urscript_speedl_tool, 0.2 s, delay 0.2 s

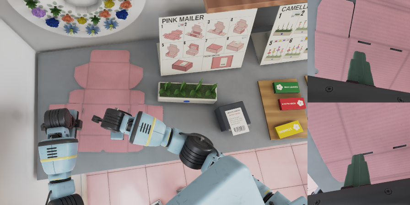R -140 944 143, 0 100 0, 1 0 100, 0. L -334 946 150, 1 100 0, 1 0 100, 0. Base. Camera 1015, 0 96 27, 100 0 0

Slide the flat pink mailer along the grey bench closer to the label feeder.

speedl(in_tool([0.000, 0.007, 0.094, 0.00, 0.00, 0.00]), a=5) # right
rq_move(254) # right
speedl(in_tool([-0.002, 0.003, 0.089, 0.00, 0.00, 0.00]), a=5) # left
rq_move(254) # left
set_base([0.000, 0.000, 0.00])
